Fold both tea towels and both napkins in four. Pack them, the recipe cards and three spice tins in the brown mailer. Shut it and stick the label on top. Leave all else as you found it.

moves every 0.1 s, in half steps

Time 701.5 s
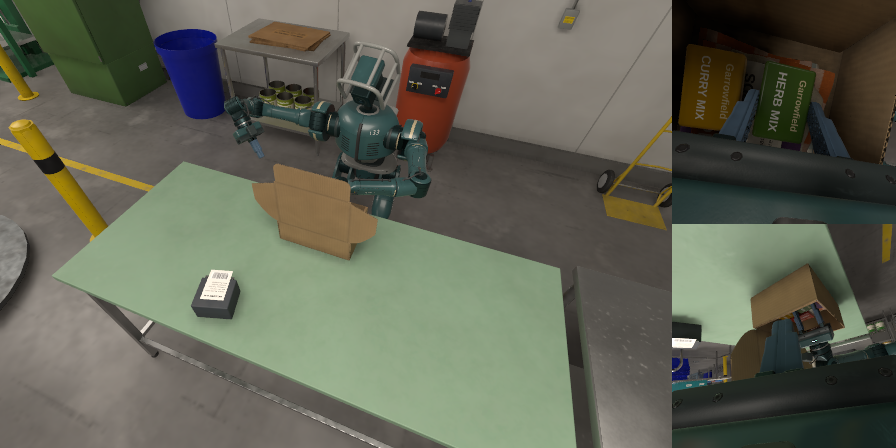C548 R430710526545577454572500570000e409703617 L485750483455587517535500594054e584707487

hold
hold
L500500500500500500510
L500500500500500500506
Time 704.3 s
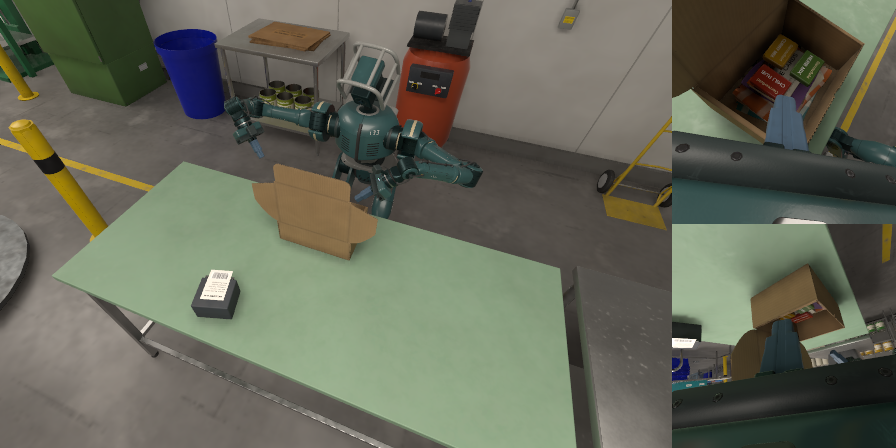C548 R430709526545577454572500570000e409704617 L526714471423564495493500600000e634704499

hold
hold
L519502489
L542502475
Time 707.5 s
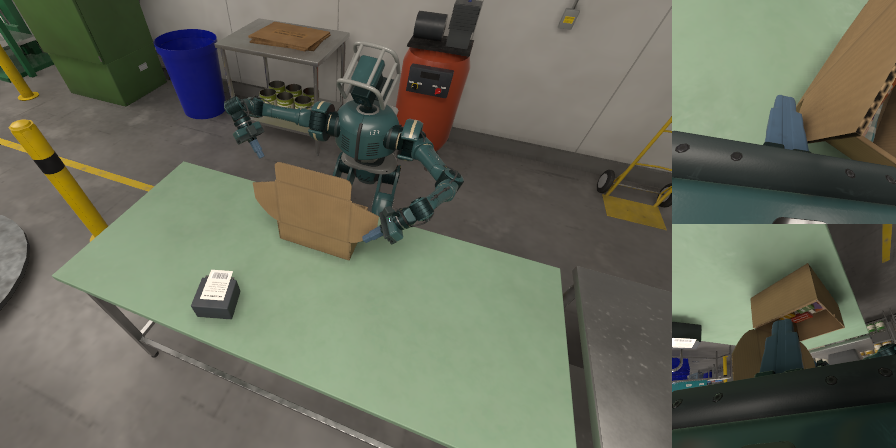C548 R430710526545577454572500570000e409703617 L532720428424564495493500600000e614707489

L514500529e538498512
L513500530
L510500528
L506502530
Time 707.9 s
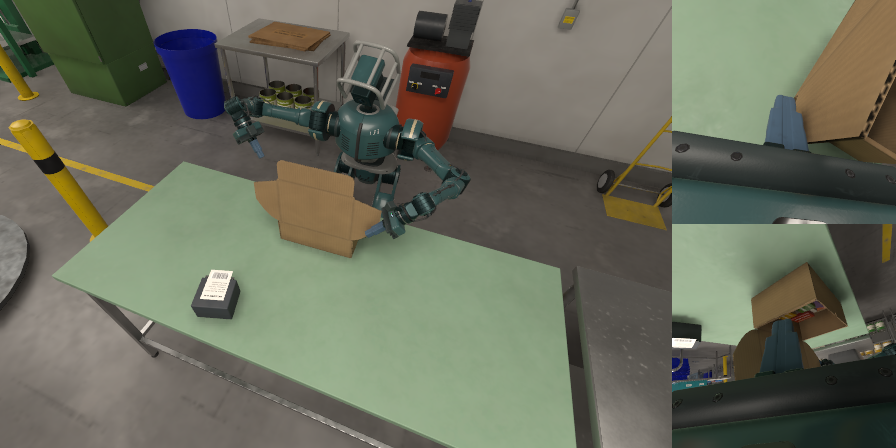C548 R430710526545577454572500570000e409703617 L534720434424564494493500600000e621707492

L502500531
L499500532
L498500530
L497500527
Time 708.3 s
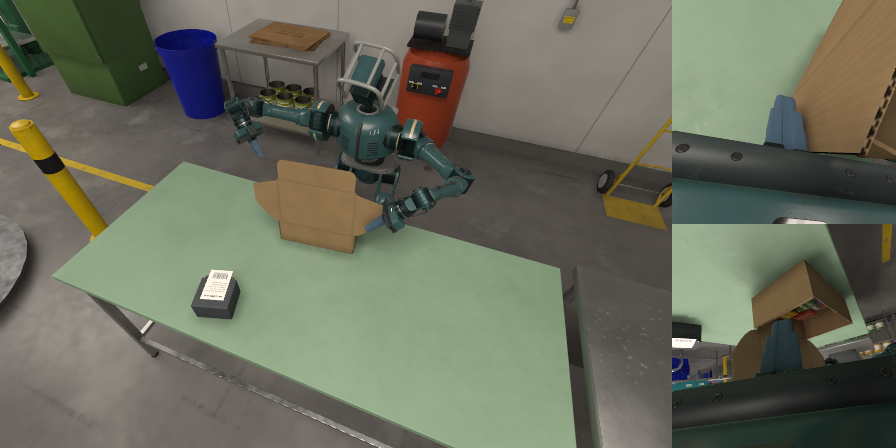C548 R430710526545577454572500570000e409703617 L534720440424564495493500600000e625708494

L493500524
L491500518
L494500513
hold
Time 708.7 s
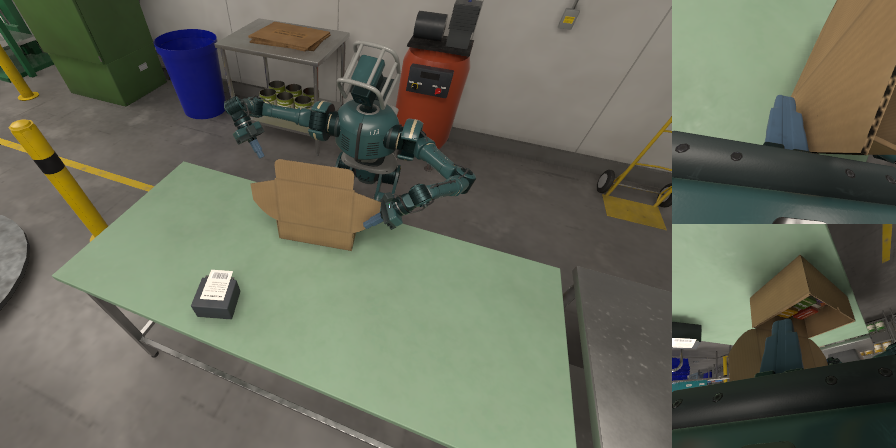C548 R430710526545577454572500570000e409703617 L533720443423564495493500600000e627708494

L499500503
hold
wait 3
L513494489
L528490477499500498540
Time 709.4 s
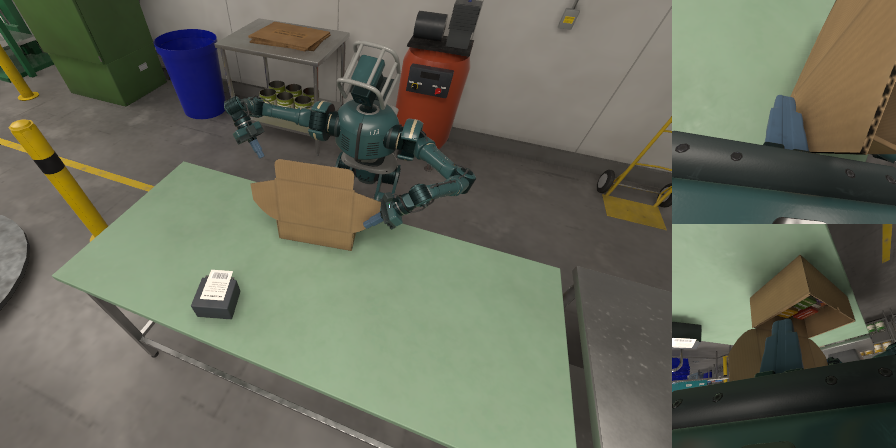C548 R430710526545577454572500570000e409703617 L533720443424564495493500600000e627708494

L545488471499504492500
L555490474498510482500
L557492482498514475500e483466493
L558494490498516471500
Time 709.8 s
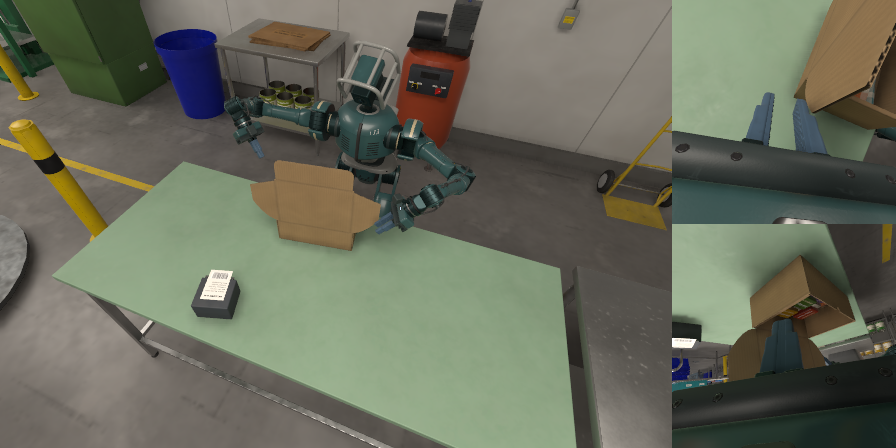C548 R430710526545577454572500570000e409703617 L544718438431572499499501600028e625704494

L559496500498518469500
L560496508498518469500
L560498519498518469500
L554500528498518469500
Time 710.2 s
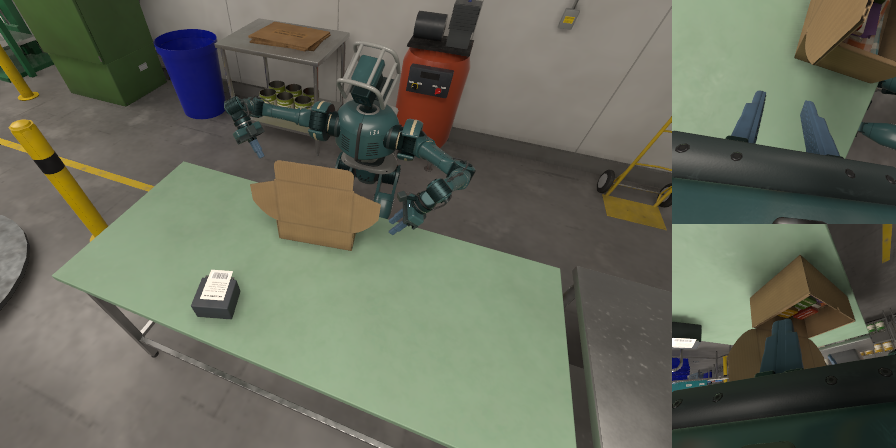C548 R430710526545577454572500570000e409703617 L556717440448585506513501599040e624699494

L542502528498514475500
L528502524498508484500
L515502514499504492500
hold
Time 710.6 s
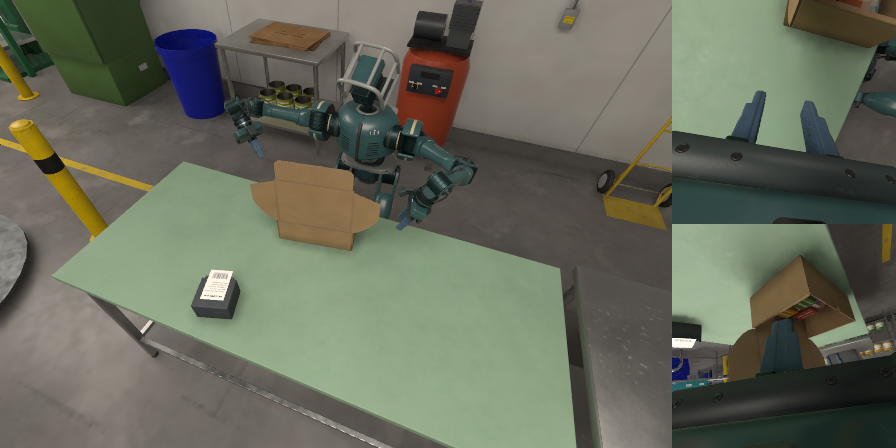C548 R430709526545577454572500570000e409703617 L563717444460591508520500598040e626697495

hold
hold
R500498500 L498498501
R500490500e500492500 L500490500e501486502
R500478500e500480500 L500478500e501474502
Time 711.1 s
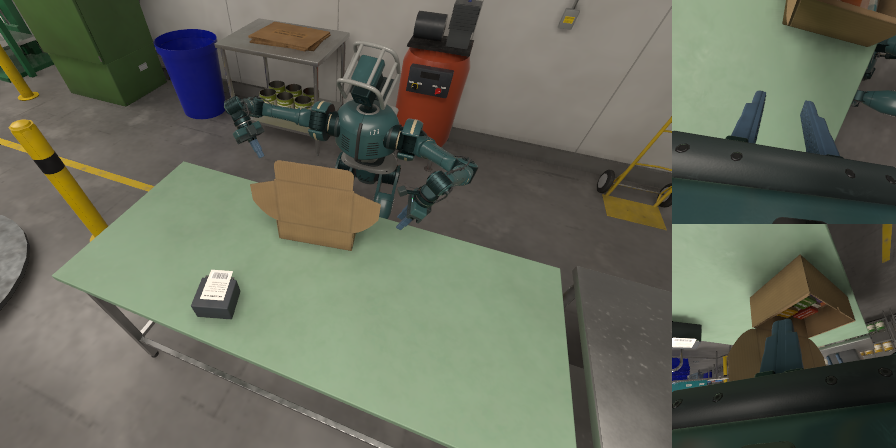C548 R430709526545577454572500570000e409703617 L563716444460591508520500598040e626696495

R500466500e500466500 L500466500e500464500
R500458500e500460500 L500458500e497458499
R500448500e499456496 L500450500e496454499
R500452500e499460496 L500452500e496458499
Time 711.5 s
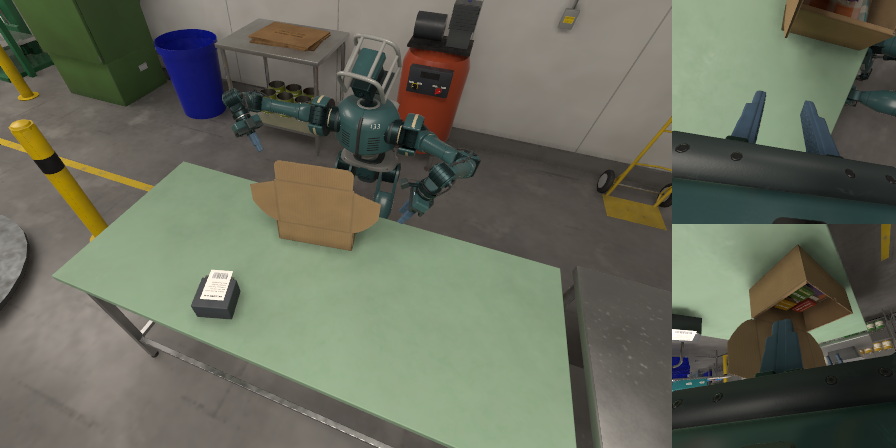C548 R430700526545577454572500570000e409695617 L563708445460591508520500598040e625688495

R500460500e499462498 L500460500e497462499
R500468500e500464500 L499466498e500464500
R500466500e501464502 L500466500e502462499
R500462500e500460500 L500460500e500460500
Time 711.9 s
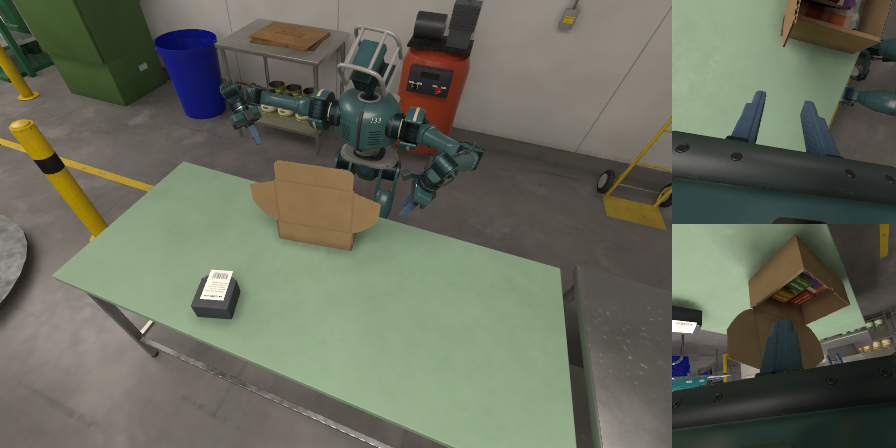C548 R430692526545577454572500570000e409687617 L563700444460591508520500598040e625680495

R500460500e500460500 L500460500e500462500
R500460500e500462500 L500462500e500462500
R500462500e500462500 L500464500e500462500
R500462500e500464500 L500462500e500462500
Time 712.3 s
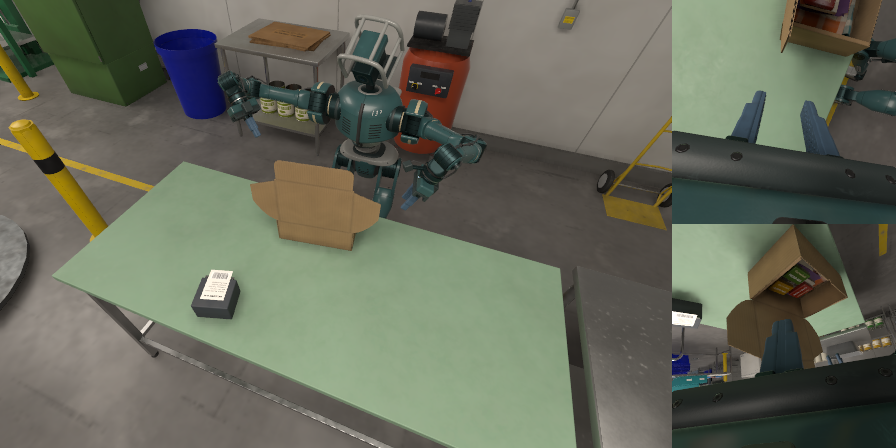C548 R430684526545577454572500570000e409679617 L563692444460591508520500598040e625672495

R500462500e500462500 L500460500e500462500
R500464500e500462500 L500462500e500462500
R500464500e500464500 L500464500e500464500
R500464500e500464500 L500466500e500464500
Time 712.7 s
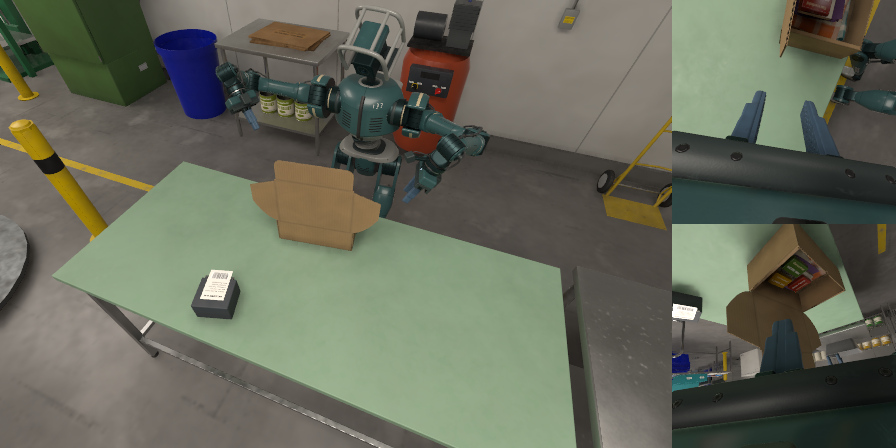C548 R430676526545577454572500570000e409671617 L563684444460591508520500598040e625664495

R500466500e500464500 L500466500e500466500
R500466500e500466500 L500466500e500466500
R502466499e500468500 L500466500e500466500
R500466500e500466500 L500466500e500466500
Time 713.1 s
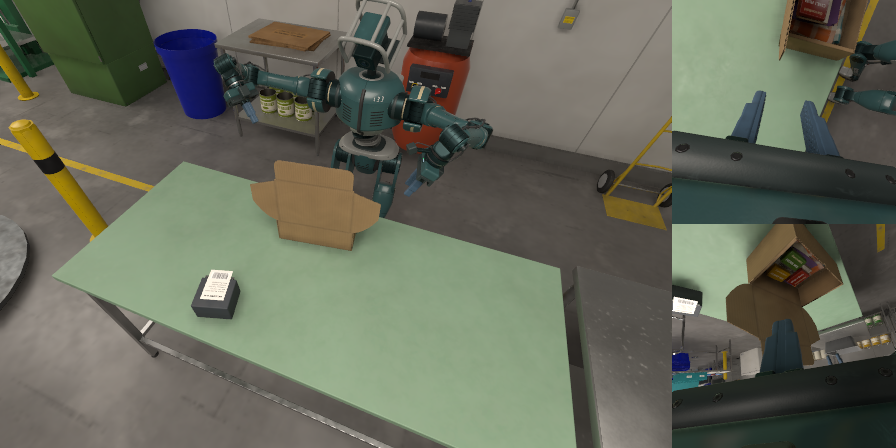C548 R430669526545577454572500570000e409664616 L563677444460591508520500598040e625657495

R500466500e500466500 L500466500e500466500
R500468500e501466502 L500468500e500468500
R500470500e500468500 L500468500e500468500
R500472500e499470503 L500472500e502468499
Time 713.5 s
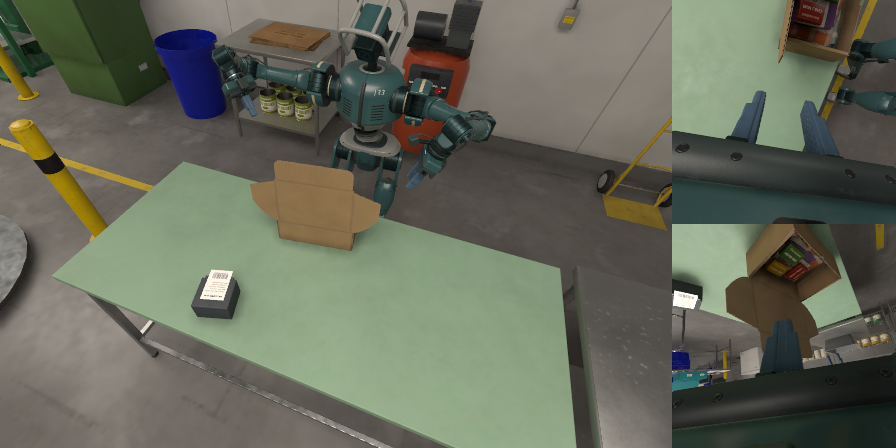C548 R430662526545577454572500570000e409657617 L563670444460591508520500598040e625650495

R500480500e500472506 L500480500e504472501
R500490500
hold
L500500500
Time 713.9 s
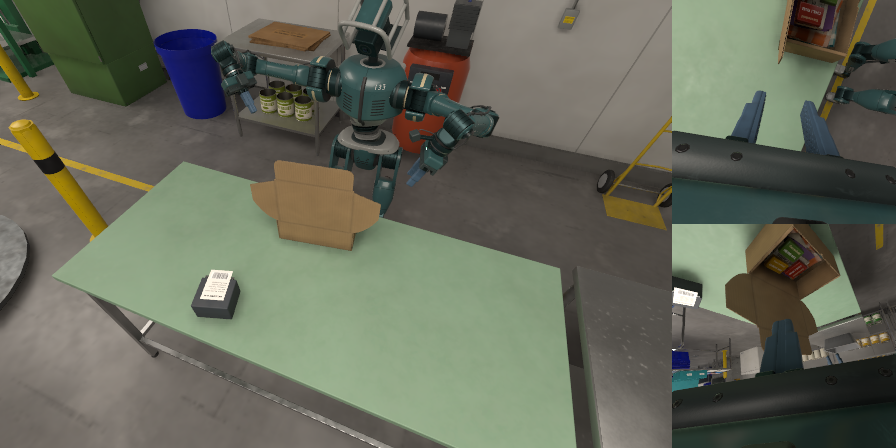C548 R430660526545577454572500570000e409653617 L563667444460591508520500598040e626647495

hold
hold
B501500500
B508497499
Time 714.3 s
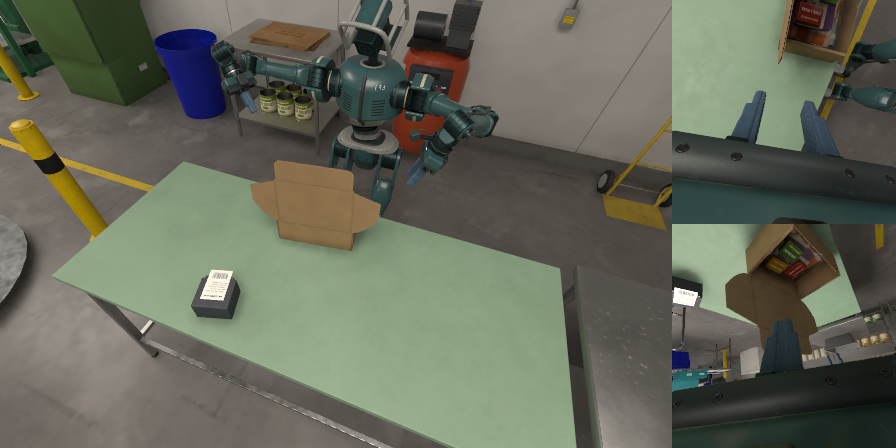C548 R430659526545577454572500570000e409653617 L563667444460591508520500598040e626646495

B520493497
B528490496
B525492496
B513496498
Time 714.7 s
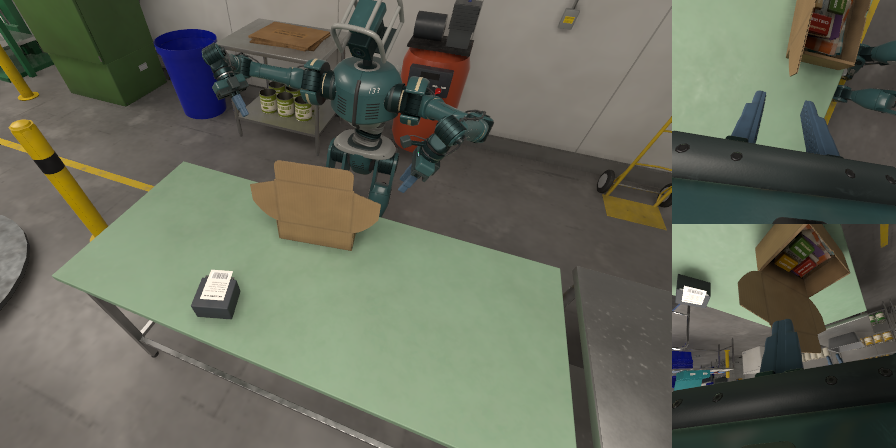C548 R422660519545577454572499569000e403653611 L554667436460591509521500598040e619646487

hold
hold
hold
hold
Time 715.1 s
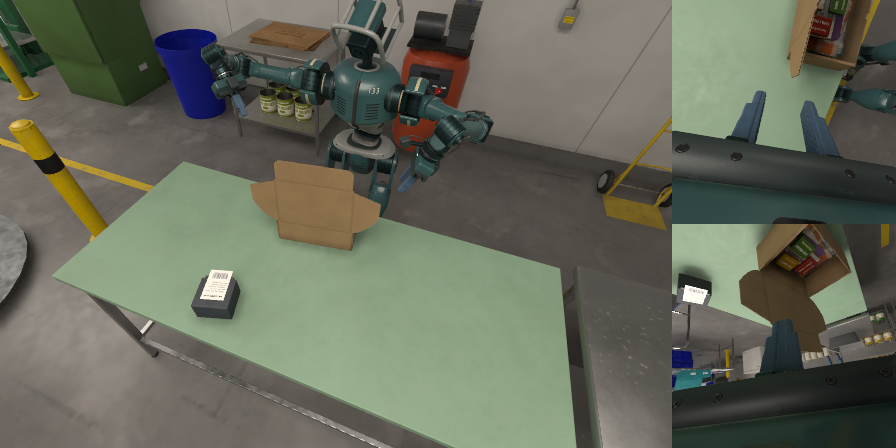C548 R423659519544577454572500569000e403653610 L555667436460591509521500598040e618646487

hold
hold
hold
R501500497
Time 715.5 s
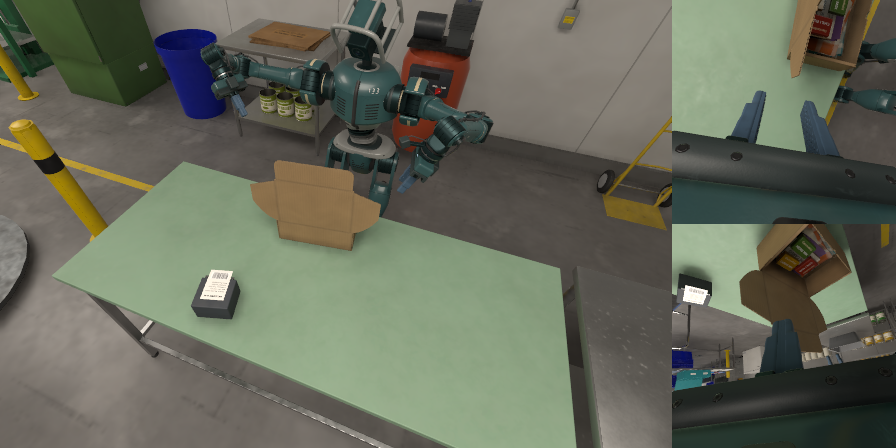C548 R423659519544577454572500569000e403653610 L555667436460591509521500598040e618646486

R506496492497498497500
R514490485492496494500
R519486476487494492500
R523480469484492491500
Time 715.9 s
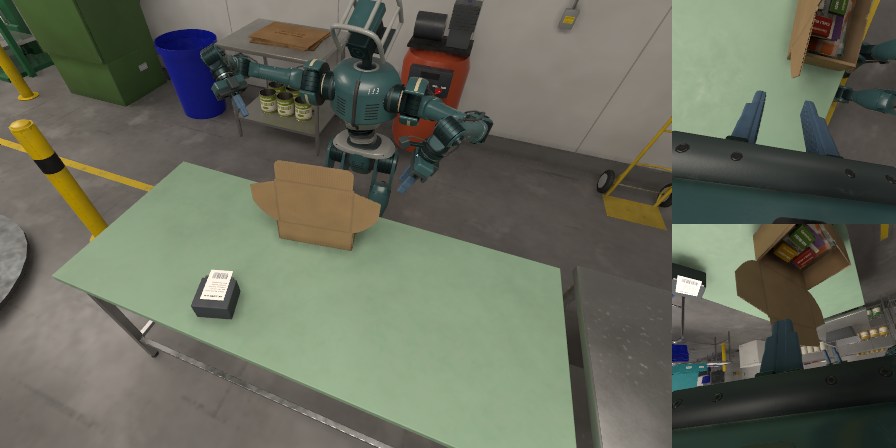C548 R425658516548573451571501571000e403653609 L555667436460591509521500598040e618646486

R527474463481490488500
R533470455477490483500
R535464449472490480500
R537456442469492479500
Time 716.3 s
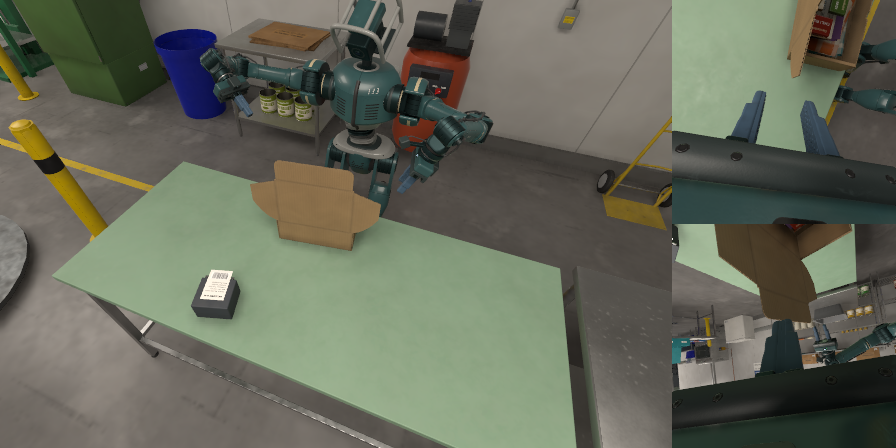C548 R432652507559558444565505575000e403652605 L555667436460591509521500598040e618646486

R535448437466494476500
R533444431465498472500
R525440427462502469500
R516440424463508466500
